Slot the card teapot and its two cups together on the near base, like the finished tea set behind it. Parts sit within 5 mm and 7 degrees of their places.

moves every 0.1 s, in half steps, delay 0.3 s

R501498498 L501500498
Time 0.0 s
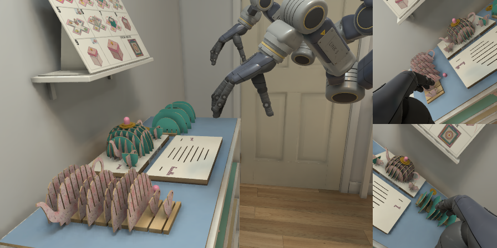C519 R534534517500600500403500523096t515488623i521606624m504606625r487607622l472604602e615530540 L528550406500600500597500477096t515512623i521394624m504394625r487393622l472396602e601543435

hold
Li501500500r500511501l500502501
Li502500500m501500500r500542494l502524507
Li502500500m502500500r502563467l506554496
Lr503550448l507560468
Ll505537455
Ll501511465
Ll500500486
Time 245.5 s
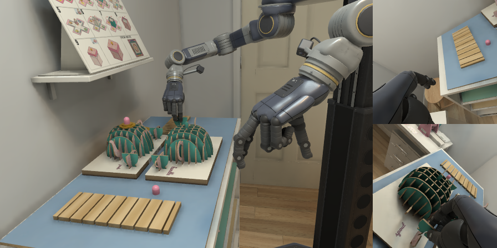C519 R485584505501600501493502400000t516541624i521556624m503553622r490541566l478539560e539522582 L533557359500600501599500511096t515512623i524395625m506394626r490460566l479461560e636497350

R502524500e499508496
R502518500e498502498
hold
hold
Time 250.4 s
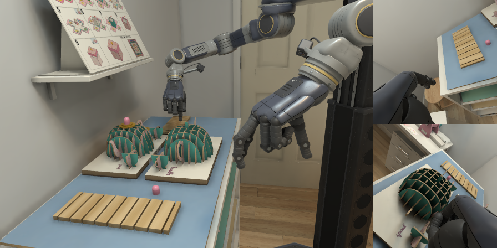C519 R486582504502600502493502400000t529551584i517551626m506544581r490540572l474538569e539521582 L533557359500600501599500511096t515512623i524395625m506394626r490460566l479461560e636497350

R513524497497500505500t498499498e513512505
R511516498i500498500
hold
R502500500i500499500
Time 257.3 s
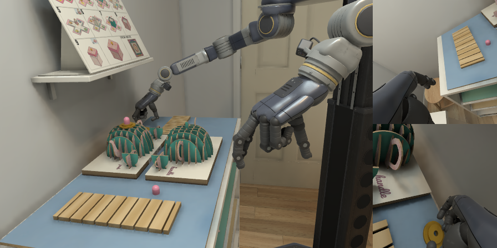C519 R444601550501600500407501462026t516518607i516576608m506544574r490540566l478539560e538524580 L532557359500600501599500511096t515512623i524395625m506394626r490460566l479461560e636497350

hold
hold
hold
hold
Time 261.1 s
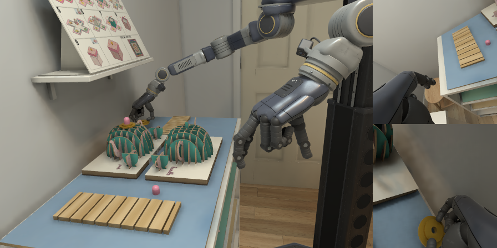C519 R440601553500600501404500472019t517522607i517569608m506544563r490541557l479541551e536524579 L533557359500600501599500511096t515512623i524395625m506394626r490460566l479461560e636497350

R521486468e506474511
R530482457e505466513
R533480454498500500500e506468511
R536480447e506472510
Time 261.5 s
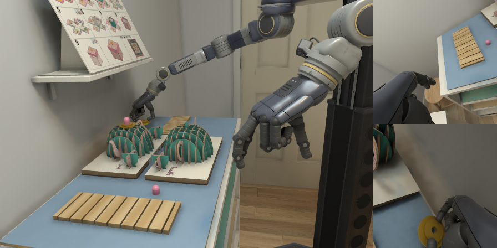C519 R441600550500600500404500471020t517522607i517569608m506545563r490542556l478542551e536523579 L532557359500600501599500511096t515512623i524395625m506394626r490460566l479461560e636497350

R538478441
R544474430
R552470423498502500500
R555468418
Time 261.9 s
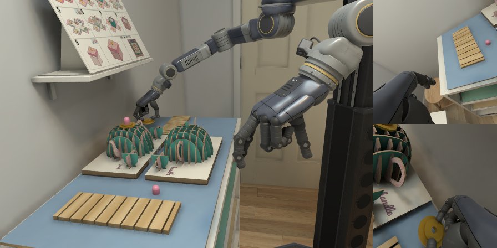C519 R448596539500600500404500471020t517522607i517569608m506545563r490542556l478542551e537516582 L533557359500600501599500511096t515512623i524395625m506394626r490460566l479461560e636497350

R555468418e495498497
R555468418e489500494
R553468418e482504488
R553470418498500500500e477508483
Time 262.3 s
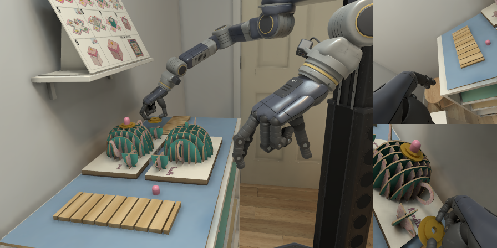C519 R459589522500600499404499472020t517522607i517569608m506545563r490542556l478542551e538513583 L533557359500600501599500511096t515512623i524395625m506394626r490460566l479461560e636497350

R553470418e472512477
R555468418e465510472
R555470418498500500500e459506464
R555470420e455508455
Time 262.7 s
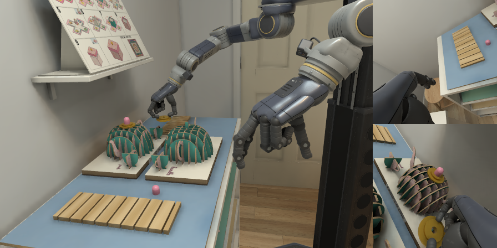C519 R471583504500600498404499472020t517522607i517569608m506545563r490542556l478542551e535514581 L533557359500600501599500511096t515512623i524395625m506394626r490460566l479461560e636497350

R553470419e450508448
R550472423e449506444
R548478431e453506443
R536496449e466510451
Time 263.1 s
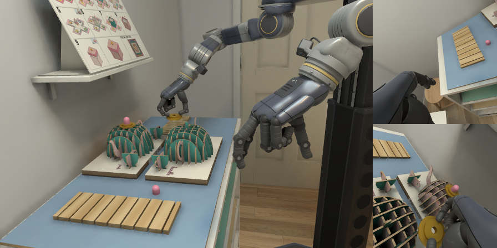C519 R482576486500600497404499472020t517522607i517569608m506545563r490542556l478542551e527516573 L533557359500600501599500511096t515512623i524395625m506394626r490460566l479461560e636497350

R523510468e481514467
R511512486498500500500e493510484
hold
hold
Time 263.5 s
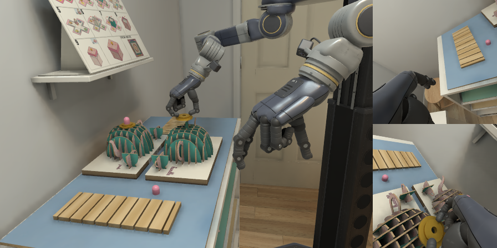C519 R491573472500600498404499472020t517522607i517569608m506545563r490542556l478542551e517518562 L533557359500600501599500511096t515512623i524395625m506394626r490460566l479461560e636497350

hold
hold
hold
R503502503
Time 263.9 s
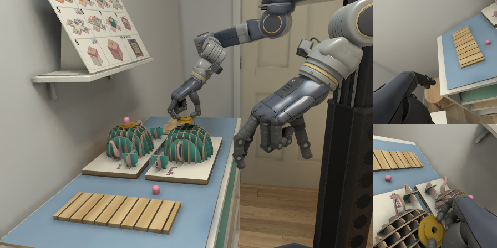C519 R492574471500600497404499472020t517522607i517569608m506545563r490542556l478542551e516519560 L533557359500600501599500511096t515512623i524395625m506394626r490460566l479461560e636497350

R505506505502500502500
R505510503
R504510501
R502512502
R502514502
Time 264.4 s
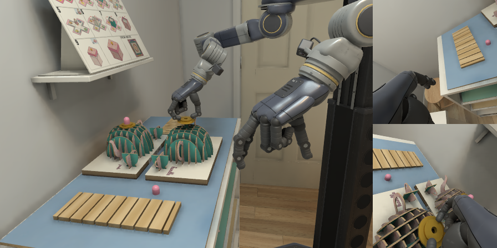C519 R492575472499600497404498472020t517522607i517569608m506545563r490542556l478542551e517519560 L533557359500600501599500511096t515512623i524395625m506394626r490460566l479461560e636497350

R502514502
R502512502
R502514502
R502514502
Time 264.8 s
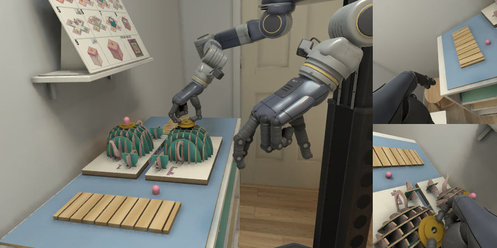C519 R492578472499600498404498472020t517522607i517569608m506545563r490542556l478542551e517521560 L533557359500600501599500511096t515512623i524395625m506394626r490460566l479461560e636497350

R502508502
hold
hold
Rt500503499i501496499r500501500
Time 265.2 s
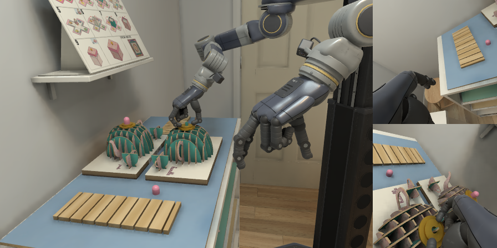C519 R492581472499600497404498472020t517522607i517570608m506545563r490542556l478542551e518523560 L533557359500600501599500511096t515512623i524395625m506394626r490460566l479461560e636497350

Rt500500501i500499500r500500499
Rt500498500i500502500r500499500
Rt499497500i499503500r500499500
Rt499496500i499505500
Ri499505500m500499503r500500502l500499501
Rt500498500m500499507r500501504l501497503
Rm500498507r500499505l500499504
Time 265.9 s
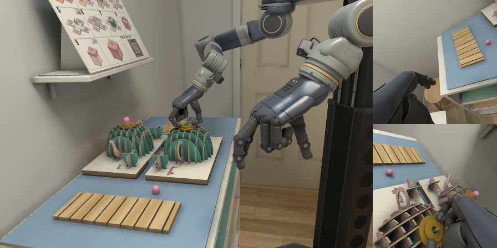C519 R492582472499600498404498472022t517521607i517571608m506545563r490541556l478542551e518523560 L533557359500600501599500511096t515512623i524395625m506394626r490460566l479461560e636497350

Ri500500499m500500506r500499503l500499503
Rm500500505r500498504l500501504
Rl501499504
Rr500500502l501499504
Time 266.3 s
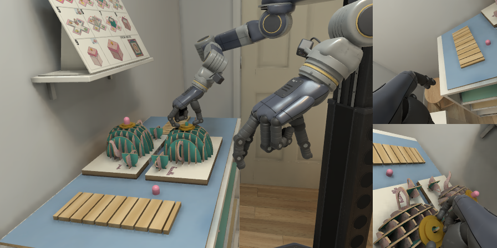C519 R492582472499600498404498472027t516518607i516576608m506543569r490541560l478540554e518523560 L533557359500600501599500511096t515512623i524395625m506394626r490460566l479461560e636497350

Rr500500502
R502488498t500501499r500501502
R499470494500498500500t500504499i500497499m500500499r500501501l500500499e489480494
R491462477500494500500t500504500i500497501m500500501r500501501l500500501e480474479
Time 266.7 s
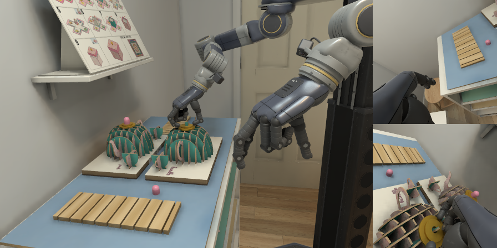C519 R492582472499600497404498472027t516517607i516576607m506543574r490539564l479539558e518523560 L533557359500600501599500511096t515512623i524395625m506394626r490460566l479461560e636497350

R480464451500490500500t500501500i500499500m500500501l500500501e469478454
R471482428502486498500t500503499i500497499m500500499r500500499l500500499e463488435
R465508417502484500500t500498500i500499500m500501500r500500501l501500500e467500427
R464526412500484500500t500501500i500497500m500500499r500500499l501500499e474510423
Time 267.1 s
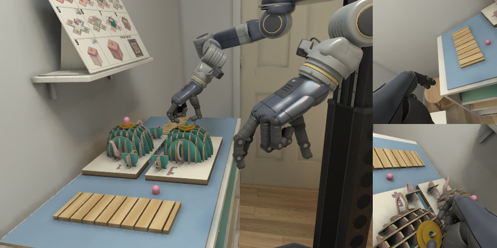C519 R491576469499600497405498470023t516520606i516574607m506543574r490540565l479539559e515520558 L533557359500600501599500511096t515512623i524395625m506394626r490460566l479461560e636497350

R464534412500484500500i500500501m500500501r500500501l500500501e479514420
R464536414500484502500i500499500m500499500l500501500e485516421
R465538417500484502500i500501500m500500501l500500501e489514420
R465540417500484502500e495514421
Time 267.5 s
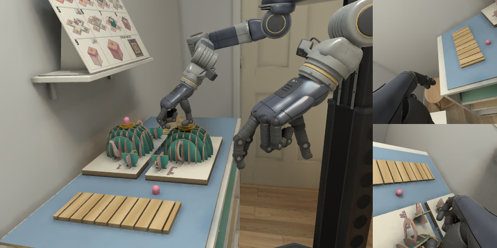C519 R484577451500600499408500460022t516521606i517572607m506544574r490540566l479539559e508519542 L533557359500600501599500511096t515512623i524395625m506394626r490460566l479461560e636497350

R465546418500484502500e500516416
R469554428500486500500
R476562443500488502500
R483562464500492502500
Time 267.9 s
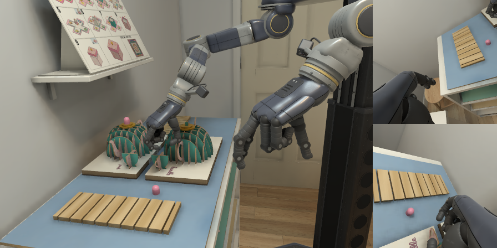C519 R476585432500600500414500449020t516522606i517572607m506543574r490540566l479539560e505522524 L533557359500600501599500511096t515512623i524395625m506394626r490460566l479461560e636497350

R491552486
R498534498
R502516502
hold
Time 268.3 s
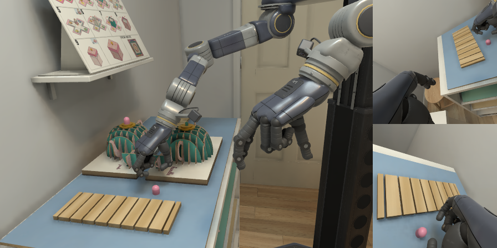C519 R470598419500600501419501441020t516522606i517572607m506544575r490540566l479539560e508527509 L533557358500600501599500511096t515512623i524395625m506394626r490460566l479461560e636497350

hold
hold
hold
hold
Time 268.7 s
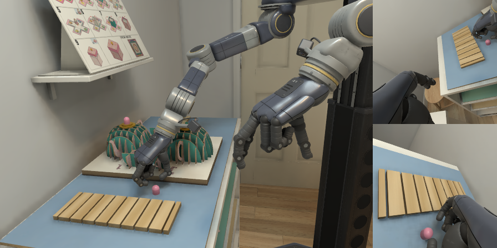C519 R469603418500600500419500441020t516522606i517572607m506544575r490540566l479539560e509530508 L533557359500600501599500511096t515512623i524395625m506394626r490460566l479461560e636497350

R501498504
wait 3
R503510505498498500500
R505524505e503506497
R503528505
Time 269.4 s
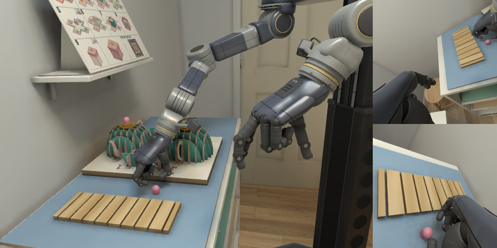C519 R469603418500600500419500441020t516522606i517572607m506544575r490540566l479539560e509530508 L533557359500600501599500511096t515512623i524395625m506394626r490460566l479461560e636497350

R502520502
R502518502
R501516504
R503510503
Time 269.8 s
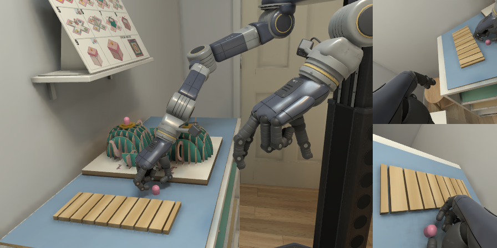C519 R470607418500600500420500441020t516522606i517572607m506544575r490540566l479539560e510531508 L533557359500600501599500511096t515512623i524395625m506394626r490460566l479461560e636497350

R502502502
hold
hold
Rt501504500i500496500
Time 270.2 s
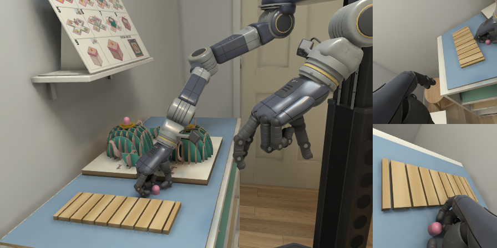C519 R470611418500600500420500441020t516522606i517572607m506544575r490540566l479539560e511533507 L533557359500600501599500511096t515512623i524395625m506394626r490460566l479461560e636497350

Ri500495500
Rt501504500
Ri500495500
Rt500502500i500495500
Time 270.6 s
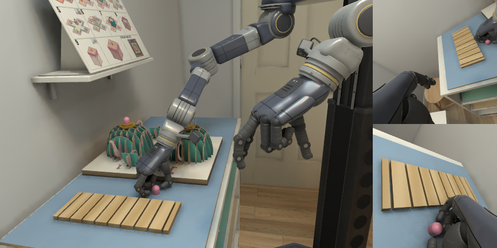C519 R470611418500600500420500441018t517524606i517570607m506544575r490540566l479539560e511533507 L533557359500600501599500511096t515512623i524395625m506394626r490460566l479461560e636497350

Rt500502500i500495500
Rt500503500i500495500
Rt500503500i500495500
Rt500503500i500495500
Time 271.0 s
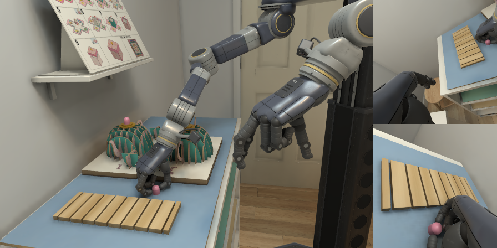C519 R470610418500600500420500441011t517528606i518564608m506543575r490540566l479539560e511533507 L533557359500600501599500511096t515512623i524395625m506394626r490460566l479461560e636497350

Rt500500499i500499499m500500499l500500499
Rt501502498i501497497m500500497r500500498l500500498
Rt501505497i501495496r500500497l501500497
Rm500500497r500500497
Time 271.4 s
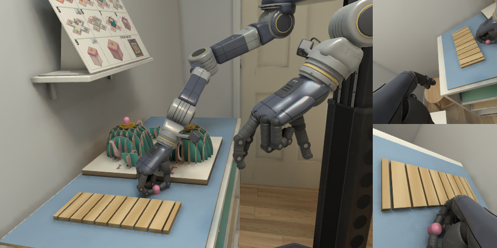C519 R470610418500600500420500441007t517530607i518561609m506543574r490540566l479539560e511533507 L533557359500600501599500511096t515512623i524395625m506394626r490460566l479461560e636497350

Rt500505499i501493498m500500497r500500497l501501497
Rm500500497r500500497
Rm500500497r500500497l500500498
Rm500500497r500500497l500500498
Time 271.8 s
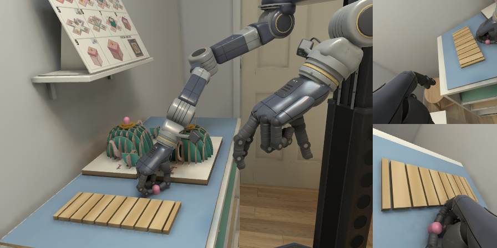C519 R470610418500600500420500441006t518531606i518562607m506544571r490540563l479539557e511533507 L533557359500600501599500511096t515512623i524395625m506394626r490460566l479461560e636497350

R502492502
R502480502m500500497r500501497l500501498
R502464502
R503450503
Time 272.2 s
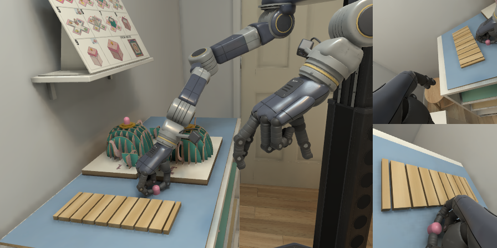C519 R470610418500600500420500441006t518531607i518561608m506544567r490540560l479540554e511533507 L533557359500600501599500511096t515512623i524395625m506394626r490460566l479461560e636497350

R503436503i501493496m500501498r499501499l500501499e486468509
R502428502e485462511
R502438502e490470510
R502456502r500501499l500501499e493480503
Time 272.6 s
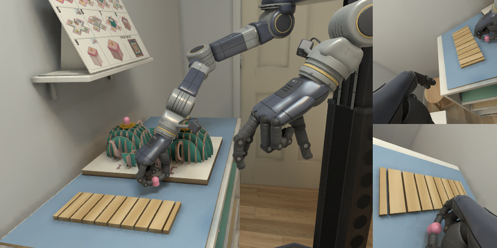C519 R470602418500600500420500441006t518531607i518561609m506544564r490541557l479541552e509530509 L533557359500600501599500511096t515512623i524395625m506394626r490460566l479461560e636497350

R502476502
hold
hold
hold
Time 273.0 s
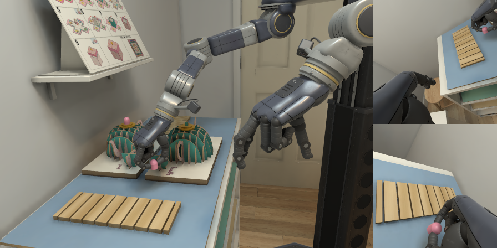C519 R470590418500600500420500441007t518531607i518561608m506545563r490542556l478542551e506523511 L533557359500600501599500511096t515512623i524395625m506394626r490460566l479461560e636497350

R510494521
R518486541
R522482556
R528480568e497492567
R534474579e501486580
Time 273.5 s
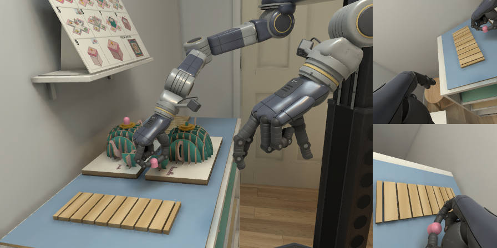C519 R470589420500600500420500441007t518531607i518561608m506545563r490542556l478542551e506523513 L533557358500600501599500511096t515512623i524395625m506394626r490460566l479461560e636497350

R538470588e508488592
R540470595500500500500e516488596
R542470595e522484595
R540470595e530484597
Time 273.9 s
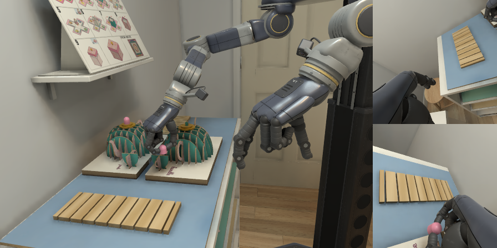C519 R476585434500600499419499441007t518531607i518561608m506545563r490542556l478542551e506521528 L533557359500600501599500511096t515512623i524395625m506394626r490460566l479461560e636497350

R539470593e535482590
R535474582500500500500e538482580
R530480570e536482567
R523490554500500498500
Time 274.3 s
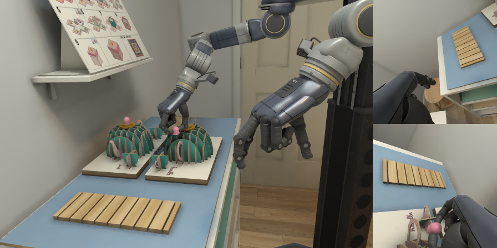C519 R485578454499600499419499441007t518531607i518561608m506545563r490542556l478542551e511519550 L533557359500600501599500511096t515512623i524395625m506394626r490460566l479461560e636497350

R516500540
R509502523
hold
R502500500t499504497r500501500
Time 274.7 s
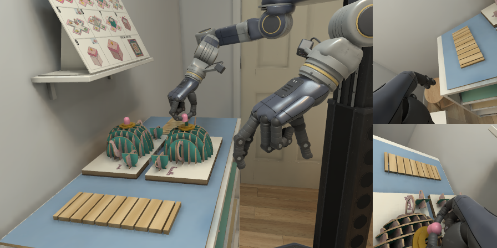C519 R491574469499600498419498441007t518531607i518561608m506545563r490542556l478542551e519515565 L533557359500600501599500511096t515512623i524395625m506394626r490460566l479461560e636497350

hold
hold
hold
R502506502500500502500
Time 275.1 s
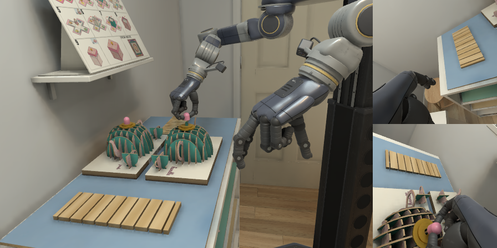C519 R492575472500600499419499441007t518531607i518561608m506545563r490543556l478542551e521515567 L533557359500600501599500511096t515512623i524395625m506394626r490460566l479461560e636497350

R502512500
R502514500
R502512500
R502514502
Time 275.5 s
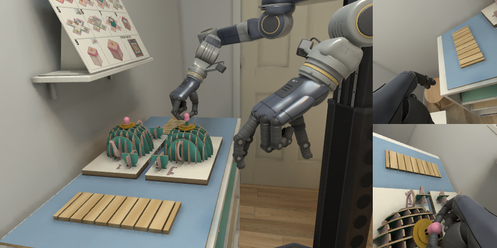C519 R492575472499600499419499441006t518531606i518561608m506545563r490543556l478542551e521516567 L533557359500600501599500511096t515512623i524395625m506394626r490460566l479461560e636497350

R502516502
hold
hold
R502500502
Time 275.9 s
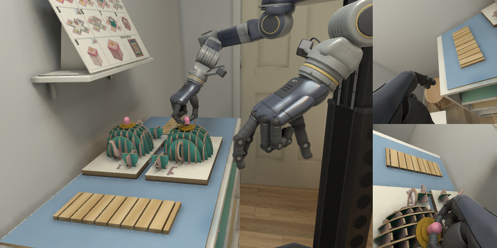C519 R492578472499600499419498441006t518531606i518561608m506545563r490543556l478542551e521518567 L533557359500600501599500511096t515512623i524395625m506394626r490460566l479461560e636497350

hold
Rt499503499i501494497
Rt500501499i501498499
Rt500499500i500501500
Rt500497500i499502500
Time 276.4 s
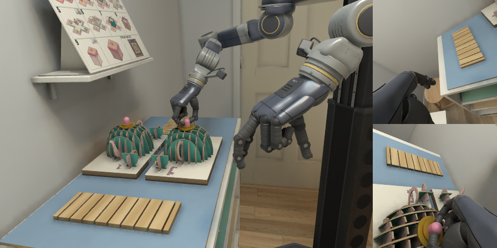C519 R492580472499600498419498441006t518531606i518561608m506545563r490543556l478542551e522519567 L533557359500600501599500511096t515512623i524395625m506394626r490460566l479461560e636497350

Rt500496500i499503500
Rt500495500i500504500
Rt499494500i499508499m500499505r500498503l501498502
Rm500498507r500499503l500499503
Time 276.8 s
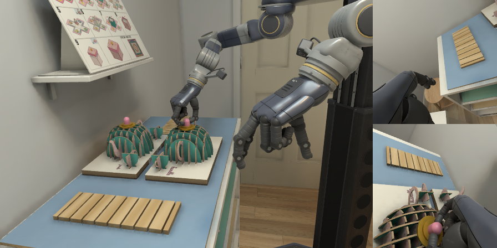C519 R492580472499600499419498441009t517529606i518563608m506545563r490543556l478542551e522519567 L533557359500600501599500511096t515512623i524395625m506394626r490460566l479461560e636497350

Rm500499507r500498506l500499504
Ri500501500m500500506r500500504l500499503
Rm500501504r500500502l501497504
Rr500500502l501498503
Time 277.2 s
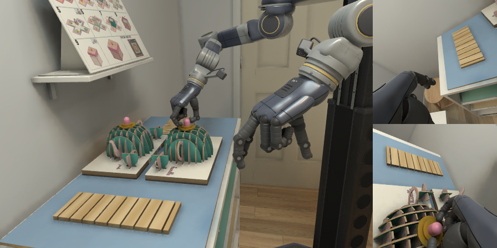C519 R492580472499600499419498441019t517523606i517571607m506543569r490542559l478541553e522519567 L533557359500600501599500511096t515512623i524395625m506394626r490460566l479461560e636497350

Rm500500501
Rm500500501r500500502l500500502
Rr500500502
R502496500t500496500i500504500l500501501
R502480500t498488507i498512508r500499501
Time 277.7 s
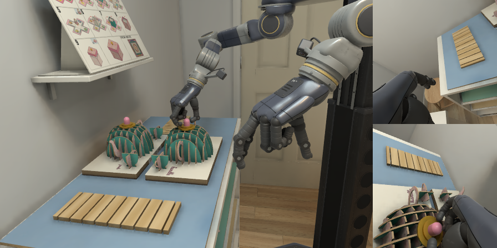C519 R492580472499600499419498441020t517523606i517571608m506543574r490541564l479538558e522519567 L533557359500600501599500511096t515512623i524395625m506394626r490460566l479461560e636497350

R503462505t499485514i498519518r500499501e497472505
R505454515t499478516i499524515e504464517
R506454528t500476509i500521505e515464526
R510462547t501483503i501512499e532468540
R512468566t500492500e551466554
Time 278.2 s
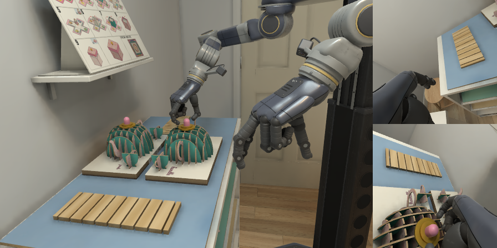C519 R492576472499600499419498441037t515512614i515585618m506544574r490540566l478539559e521516567 L533557359500600501599500511096t515512623i524395625m506394626r490460566l479461560e636497350

R515468581t499497500e570460563
R515466589e586454566
R517466592502500498500e593456560 Le496496499
R516468585e592456547
